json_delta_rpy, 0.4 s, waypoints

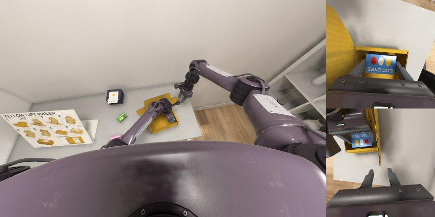R 556 -174 145, -8 19 -98, 96 29 -2, 40. L 453 -79 66, 5 -18 -98, -96 -29 0, 83. Base. Camera 121 -7 841, 46 -3 -89, -7 -100 0

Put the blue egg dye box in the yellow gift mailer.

{"right": {"position": {"x": 0.2, "y": 0.0, "z": 0.0}, "rotation": {"roll": -0.1, "pitch": 0.0, "yaw": 0.0}}, "left": {"position": {"x": -0.1, "y": 0.5, "z": -40.1}, "rotation": {"roll": 0.4, "pitch": 0.2, "yaw": 0.6}, "grip": 0.74}, "base": {"forward": -0.1, "left": 0.0, "turn_left": 0.0}}
